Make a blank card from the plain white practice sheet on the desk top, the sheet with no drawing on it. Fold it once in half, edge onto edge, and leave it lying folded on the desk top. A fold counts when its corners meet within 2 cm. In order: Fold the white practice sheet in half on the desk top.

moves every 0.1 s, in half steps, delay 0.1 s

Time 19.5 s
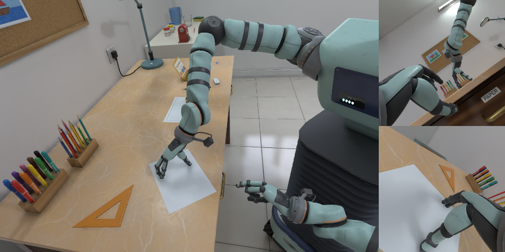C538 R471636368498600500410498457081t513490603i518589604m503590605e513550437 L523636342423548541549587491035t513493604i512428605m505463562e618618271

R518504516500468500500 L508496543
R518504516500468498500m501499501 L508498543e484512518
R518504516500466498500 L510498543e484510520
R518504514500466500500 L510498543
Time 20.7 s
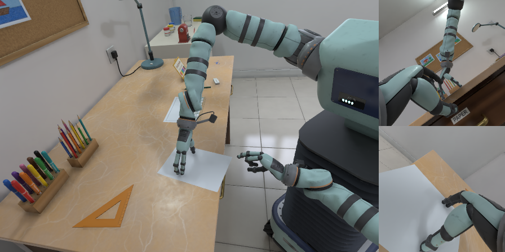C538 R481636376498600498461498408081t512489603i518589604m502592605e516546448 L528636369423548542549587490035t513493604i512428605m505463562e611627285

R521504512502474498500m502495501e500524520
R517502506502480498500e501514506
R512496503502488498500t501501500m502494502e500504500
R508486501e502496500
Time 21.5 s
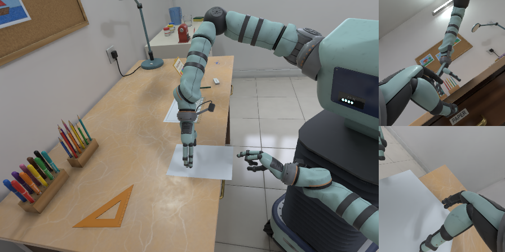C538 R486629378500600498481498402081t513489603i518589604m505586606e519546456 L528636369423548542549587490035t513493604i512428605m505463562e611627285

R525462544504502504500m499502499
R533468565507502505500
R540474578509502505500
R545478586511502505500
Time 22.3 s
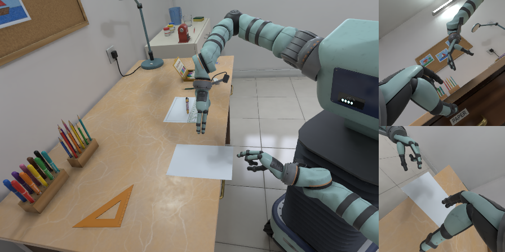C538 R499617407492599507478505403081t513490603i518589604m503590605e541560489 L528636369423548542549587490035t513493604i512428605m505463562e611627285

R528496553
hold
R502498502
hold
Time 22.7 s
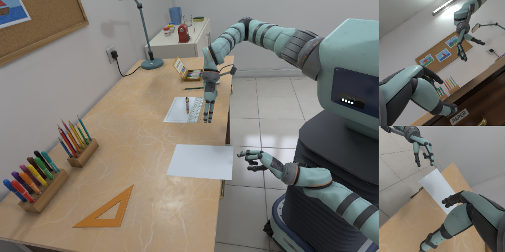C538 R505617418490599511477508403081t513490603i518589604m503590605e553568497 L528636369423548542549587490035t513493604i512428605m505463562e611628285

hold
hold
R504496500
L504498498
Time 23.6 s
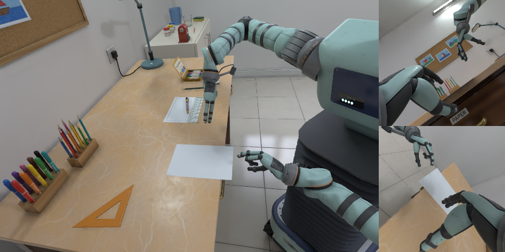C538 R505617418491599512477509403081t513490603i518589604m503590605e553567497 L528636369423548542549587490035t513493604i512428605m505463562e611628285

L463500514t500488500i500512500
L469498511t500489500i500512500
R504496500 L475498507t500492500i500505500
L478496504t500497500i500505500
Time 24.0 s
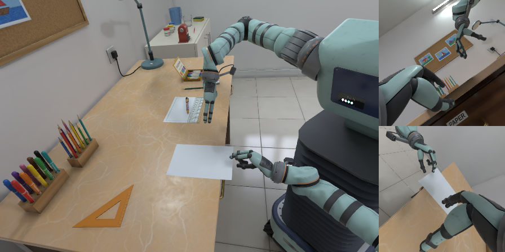C538 R505617418491599512477509403081t513490603i518589604m503590605e553567497 L521637372423548541549587490016t513481605i513441605m505463562e606627290

L482496504i500501500
L488494501t500494498i501508498m500500499
L494492501t500499500i500501500m500501500
L498490500502500500500t500495499i501505499
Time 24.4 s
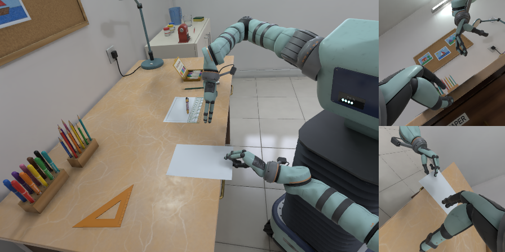C538 R505617418491599512477509403081t513490603i518589604m503590605e553567497 L516637373423548541549587490009t513476604i513446605m505463562e603626292

Lt501489497i502511497m500500498
L502494500500500500500t500499500i500501500m500499500
Lt500504501i499494501
Lt499507502m500500501
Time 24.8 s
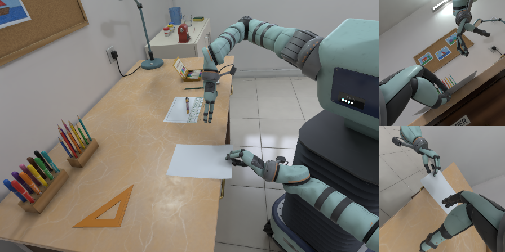C538 R505617418491599512477509403081t513490603i518589604m503590605e553567497 L516636373423548541549587491000t514469602i514454603m505463561e603626292

Li499496501
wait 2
Lt500497500i500502500
L504492500t500495500i500505500
R504496500 L510474497502500496500t500495500
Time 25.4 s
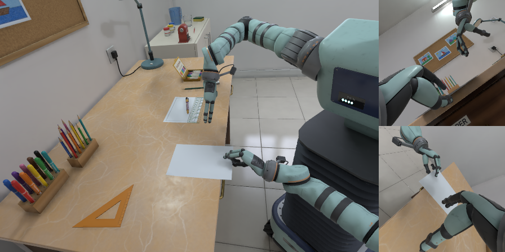C538 R505617418491599512477509403081t513490603i518589604m503590605e553567497 L516636373423548541549587491008t513475604i513446605m505463562e603626292

R504496500500502500500 L516452496501500492500t500495500i501505500e490478477
L525432493503498490500t500495500i501505500e485466469
L531420493503498488500t500496500i501505500e485460467
L537416490504500483500t500495500i500505500e484456465
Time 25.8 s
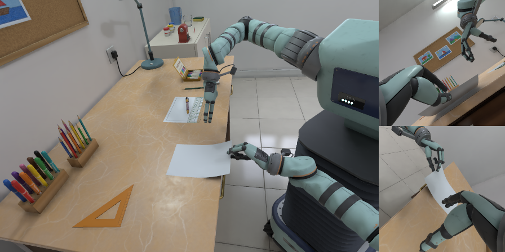C538 R505617418491599512476509403081t513490603i518589604m503590605e553567497 L519627372425552541554584492000t513469605i514452606m505463562e601622288

L543416490504498479500t500495500i500505499e483454468
L549418489504498476500t500495500i501505499e481454474
R504496502 L553418489503498474500i500502499e482454478
L561418486505496471500t500496499i501505499m500500499e478454484
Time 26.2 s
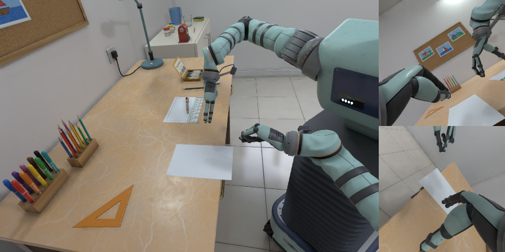C538 R505617418491599512476509403081t513490603i518589604m503590605e553567497 L528609370433562542566575495000t513466605i514456606m505463562e597612281

L563424486505494469500i500504499e477458492
L533452493504496479500
L492480501
R502498498 L447500509502500502500
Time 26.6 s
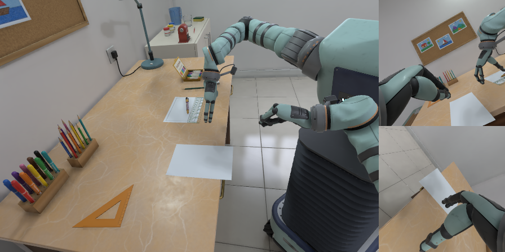C538 R505617419491599512476509403081t513490603i518589604m503590605e553567497 L539595367445572542579561499000t512465605i514456606m505463561e593604279

L413508517503500508500
L400512520503500512500t500497499e473494527
L400514520503500514500i500503499e471494531
L403514518503500514500e474500537
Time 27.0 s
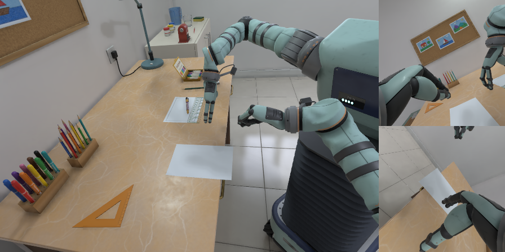C538 R505617418491599512476509403081t513490603i518589604m503590605e553567497 L522597370442569543577564500000t512465605i514456606m505463561e588602283

R504498500 L409514515504500516500e478506540
R506502495 L415514515504500516500e480510544
R507506489 L421516516504500516500e481514548
R508514483 L429518513504498516500i500501499e483516550
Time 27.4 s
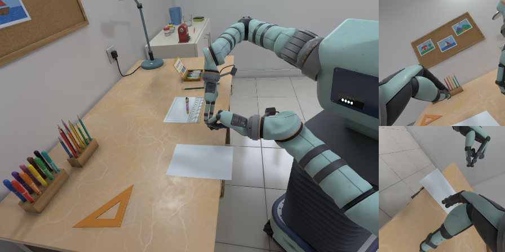C538 R505618418491599512476509403081t513490603i518589604m503590605e553567497 L501600374436562545570571501000t512466605i514457605m505463561e583603292

R508520479 L435518511501498514500e487518552
R509524475 L443518510501500512500t500497499e491520553
R511524475 L453518509501500512500i501500500e495520551
R509512485 L474512505t500498499i500499500m500500501e497514532
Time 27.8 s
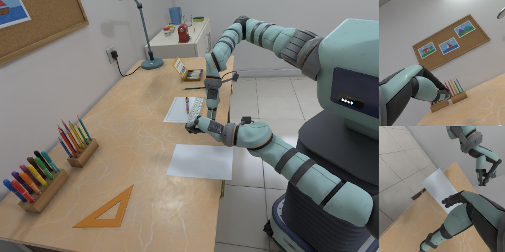C538 R507623414491599512476509403081t513490603i518589604m503590605e549566495 L486604377430555546563578503000t512467605i514458605m505463561e580606302

hold
hold
Lt500497499
hold
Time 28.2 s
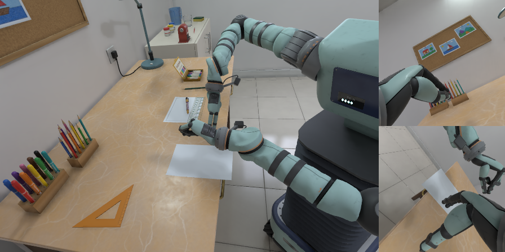C538 R507625412491599512476509403081t513490603i518589604m503590605e547565494 L482606378428552546560580503000t512467605i514458605m505463562e580608306

Lt500496499
Li501500500
Li501500500
Li500499500
hold
Lt500497499
hold
hold
hold
hold
hold
hold
hold
hold
hold
hold
hold
hold
hold
hold
Lt500496499i500500499
Lm500500499
Lt500497499i500499500
hold
Lm500500501
Lm500500501
Li500499500
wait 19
Lm500500499
hold
hold
Lt500496499
Li500500499
hold
hold
Lt500497499i500499500
Lt500498499i500498500
hold
Lt500497499
Li500499500
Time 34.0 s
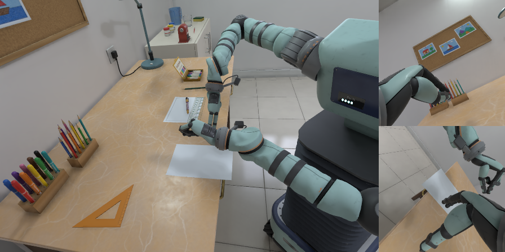C538 R507625412491599512476509403081t513490603i518589604m503590605e547565494 L482606378428552546560580503000t512467605i515458605m505463561e580608306

Lt501496499
hold
hold
hold
hold
Lt500497499
hold
hold
hold
hold
hold
hold
hold
hold
hold
hold
hold
hold
Li500499500
hold
hold
hold
hold
hold
hold
hold
hold
hold
hold
hold
hold
hold
hold
hold
hold
hold
hold
hold
hold
Li500499500
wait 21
Li500499500
hold
hold
hold
hold
hold
hold
L536498494498500502500i500498500
L569500491496500504500t500501499i500494501
R504496498 L579502488496502504500t500509500i499486502m500500501
L579504488496502504500t500514500i498480502e536526458
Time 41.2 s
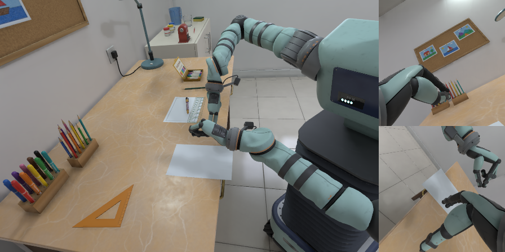C538 R507625412491599512476509403081t513490603i518589604m503590605e547565494 L492607377427552545559581502000t512468604i515457606m505463561e583611302

L579510488496502504500t500512500i498485500e538526462
L577514488494502505500e543530465
L575518488495502507500t500502500i499497498e547532471
L575524488495502507500e550532475
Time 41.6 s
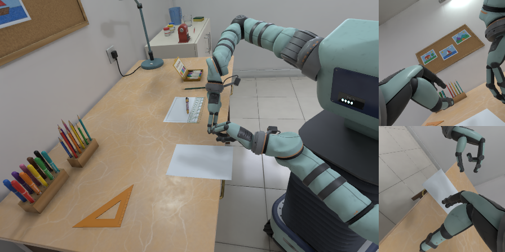C538 R507625412491599512476509403081t513490603i518589604m503590605e547565494 L508609374426551544556583498015t512481604i513442606m505463562e592617293

L567528489494502505500e548530479
L557532492496502504500e545528485
L542534494497500506500t501499500e537524492
L528536497494500505500e532522499
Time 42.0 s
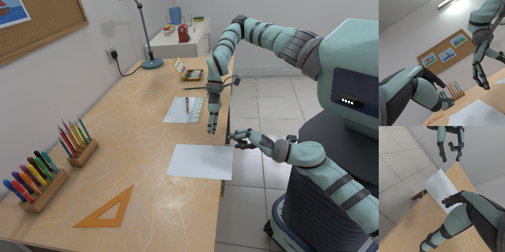C538 R507625411491599512476509403081t513490603i518589604m503590605e547565494 L521616372424549543553585495016t512481605i513441606m505463562e603624289

L516548498494502505500e531524505
L508560499496502504500e529526511
L504564500496502502500e528528515
L502558500496500502500e522524518
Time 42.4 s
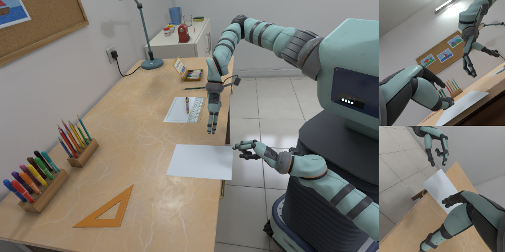C538 R507625412491599512476509403081t513490603i518589604m503590605e547565494 L524628372423548542550586492015t513480605i513441606m505463562e610629290

L492544501
L480526504
L476512504
L476500502
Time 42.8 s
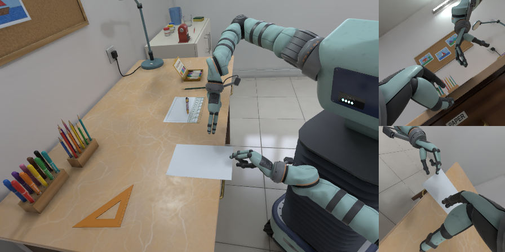C538 R507625412491599512476509403081t513490603i518589604m503590605e547565494 L521637372423548541549587491015t513480605i513441606m505463562e612633294

L478496504
L484496504
L490490503
L496488500
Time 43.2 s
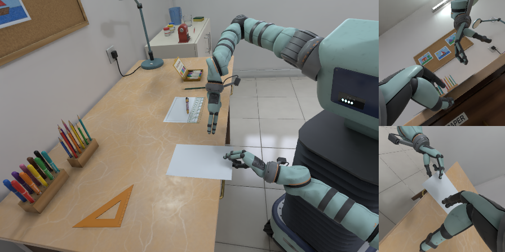C538 R507625412491599512476509403081t513490603i518589604m503590605e547565494 L516637373423548541549587491015t513480605i513441606m505463562e609633296

L500490498
hold
L502496500
hold
Lt500497500i500505500
Lt500495500i500507500
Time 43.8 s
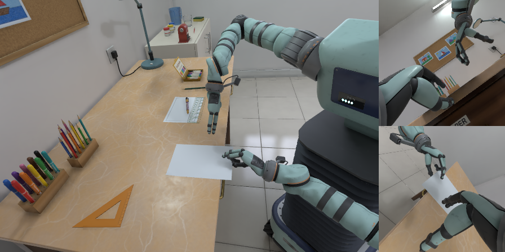C538 R507625412491599512476509403081t513490603i518589604m503590605e547565494 L515636373423548541549587491015t513480605i513441606m505463562e608632296

Lt500495500i500507500
Lt500496500i501507499
Lt500496500i501507499
Lt500496500i501506500
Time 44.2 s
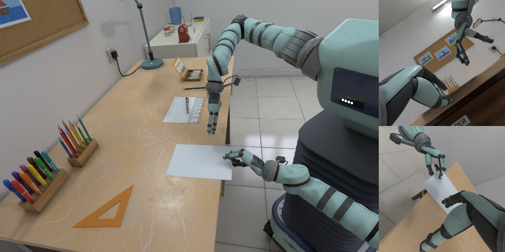C538 R507625412491599512476509403081t513490603i518589604m503590605e547565494 L515636373423548541549587491006t513475605i513448606m505463562e608632296

Lt499495500i500505500
Lt500495500i501505499
Lt500495500i501506499
Lt500495500i501505499
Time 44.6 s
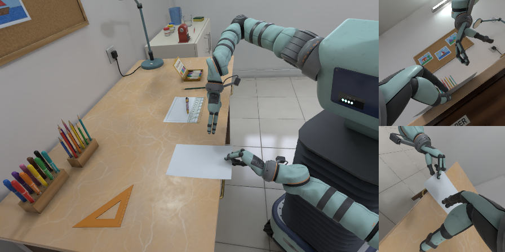C538 R507625412491599512476509403081t513490603i518589604m503590605e547565494 L515636373423548541549587491000t513470605i514455606m505463562e608632296

Lt500495500
Lt500493499i501505498
Lt500492499
Lt500494498i500505498
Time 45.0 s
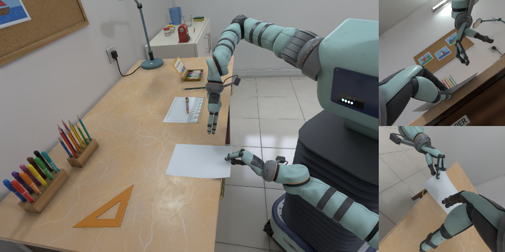C538 R507625412491599512476509403081t513490603i518589604m503590605e547565494 L515636373423548541549587491000t513467606i514456606m505463562e608632296

Lm500500499
Lm500500498
hold
Lm500500498
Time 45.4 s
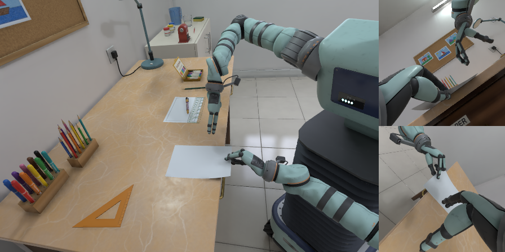C538 R507625412491599512476509403081t513490603i518589604m503590605e547565494 L515636373423548541549587491000t512467605i514456606m505463561e608632296

hold
L504492500
L510472497502500498500e493488487
L516450496503500494500e487478473
L522438496503500492500e483470470
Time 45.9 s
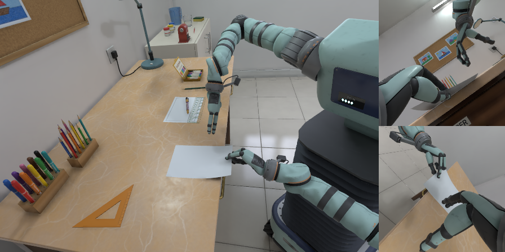C538 R507625412491599512476509403081t513490603i518589604m503590605e547565494 L516634373423549541550586491000t512467605i514456605m505463559e608631295

L527434493503500490500e482466466
L533428491503498486500e480462466
L539424490502498482500e479460468
L543424490504498479500e479458470
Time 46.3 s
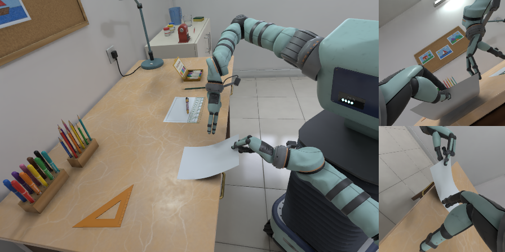C538 R507625411491599512476509403081t513490603i518589604m503590605e547565494 L522620371427554542557582493000t512467605i514456605m505463559e604624287

L547424489504498478500e479460476
L551428489504498476500e478464484
L553432489503498474500e477468490
L551440489504496476500e478474496
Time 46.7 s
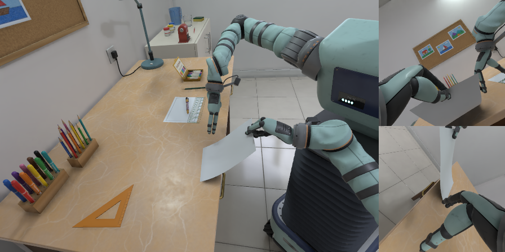C538 R507625412491599512476509403081t513490603i518589604m503590605e547565494 L532604369437565542570571496000t512467605i514456605m505463559e599615282

L539450490504496479500e478478502
L502472500503498490500e483484506
L461494508502500500500e485490508
L435506513503500506500e483492512
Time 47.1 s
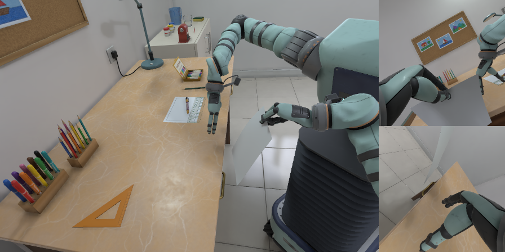C538 R507625412491599512476509403081t513490603i518589604m503590605e547565494 L538595367445572543580561499000t512467605i514456605m505463559e595611283

L423510516503500508500e480492516
L419508516503500510500e478492520
L419508516501500512500e478494524
L419510514501500514500e479496528
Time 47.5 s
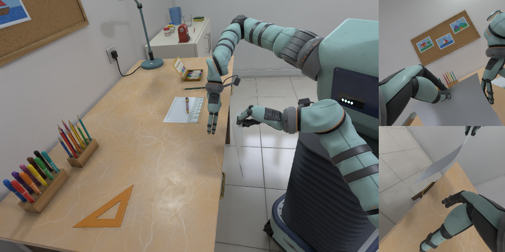C538 R507625411491599512476509403081t513490603i518589604m503590605e547565494 L522597371442569544577564500000t512467605i514456605m505463559e590609286

L419512514503498514500e479500532
L419514514503500514500
L421516516504500516500
L425516514504500516500
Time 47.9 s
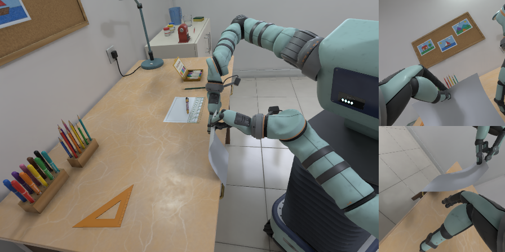C538 R507625412491599512476509403081t513490603i518589604m503590605e547565494 L503600374436563545570571501000t512467605i514456605m505463559e585608293

L429518513504500516500
L435520513502500516500e488512556
L445522510501500514500e490512555
L468514505
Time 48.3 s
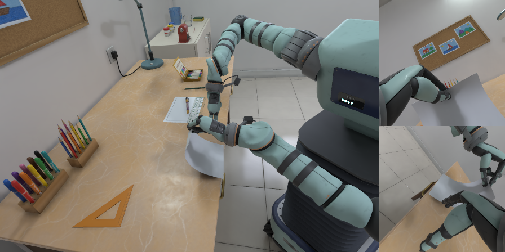C538 R507625412491599512476509403081t513490603i518589604m503590605e547565494 L487604377430554546562578503000t512467605i514456605m505463559e582610304

L492504503
hold
hold
hold
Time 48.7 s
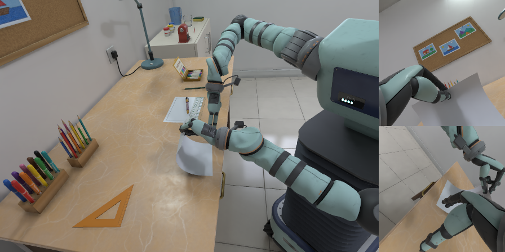C538 R507625411491599512476509403081t513490603i518589604m503590605e547565494 L482606378428552546560580503000t512467605i514456605m505463559e582611308

R486504479500490500500
R472512461500482500500
R471516457500482502500 L502498498
R480518464500488502500
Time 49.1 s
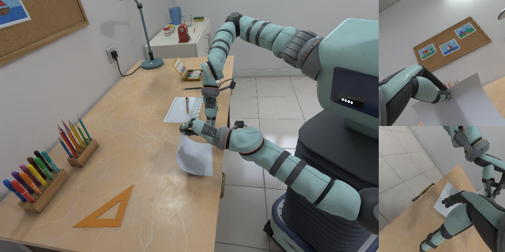C538 R503627406490599511484509402081t513490603i518589604m503590605e540560489 L482606378428552546560580503000t512467605i514456605m505463559e582611309

R491522471
R500526478
R503526488 L504498502500498502500
R504520496 L504506502500496502500
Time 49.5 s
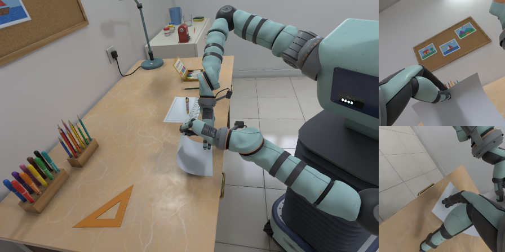C538 R501633400489599511488510401081t513490603i518589604m503590605e531551478 L482606378428551546559580503000t512467605i514456605m505463559e582612308

R504510500 L507520505500490504500
L509532509501488506500e518536534
L515542507501490506500e518530518
Rm501501501 L524546504501494506500e518524500
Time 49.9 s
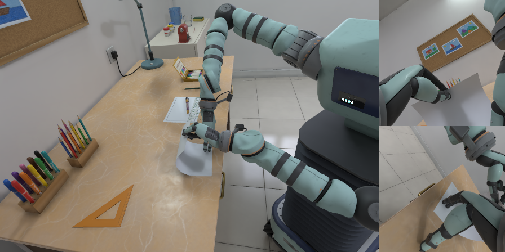C538 R501635400488599509488508401081t513490603i517589604m503589605e529549476 L484612380423549541556582508000t512467605i514456605m505463559e585617314

L528540499e519524494
Rm501502501 L528530497e521522494
L522522498
R502502502i501500500m502502501 L516514498
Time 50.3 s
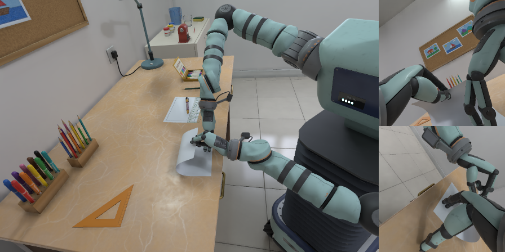C538 R501635400488599509488507401081t513489603i518589604m503588605e530550476 L489620379421547540555583509000t512467605i514456605m505463559e589623313

R502494502m502503501 L510510499
R502482504 L504506500
R507462507m501502500 L502502500
R511442513i499500500m499499499 L504500500
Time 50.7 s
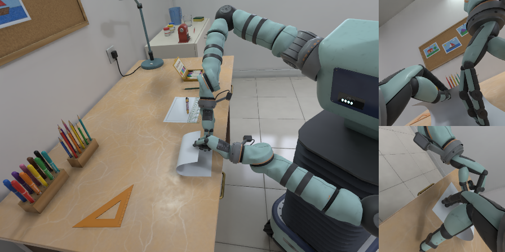C538 R501633400489599510488509401081t513489603i518589604m505591606e530551477 L490623379422547540555583509000t512467605i514456605m505463559e591625313

R508428523 L506500499
R501424528e534538539 L506502499
R484444524496500500500e522520522 L506502499
R467468513492500503500 L508504499
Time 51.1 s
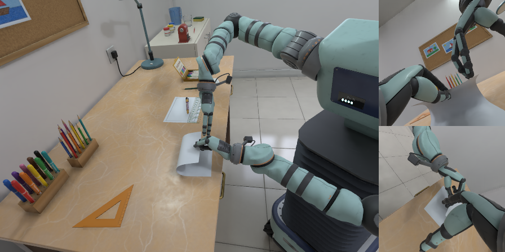C538 R501618405489599510488508401081t513489603i518589604m504590605e539561488 L491624380421547540555583509000t512467605i514456605m505463559e592626313

R447482495488498503500 L512506497
R435490478486498503500 L516506498
R443500458490500505500 L520504498
R460504440 L524504498
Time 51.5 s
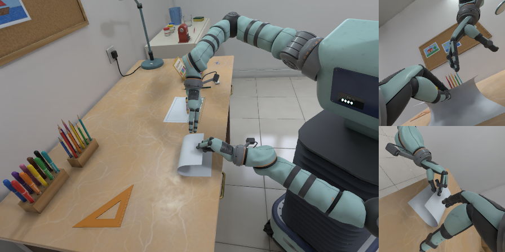C538 R489616403487599501489499401081t513489603i517589604m504590605e537559486 L493626379422547540555583509000t512467605i514456605m505463559e594627313

R474508426 L526506497
R482514423 L524506498
R489520433 L516502498
R496520444 L506498501
